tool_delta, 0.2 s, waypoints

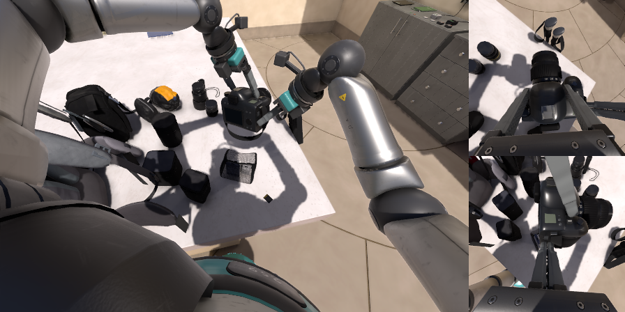R 82 344 361, -44 85 28, 70 12 70, 1. L 33 318 459, 40 90 15, 77 -24 -59, 72. Camera 652, 0 82 57, 100 0 0

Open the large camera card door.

R496498498492500507499 L500501497500500499490
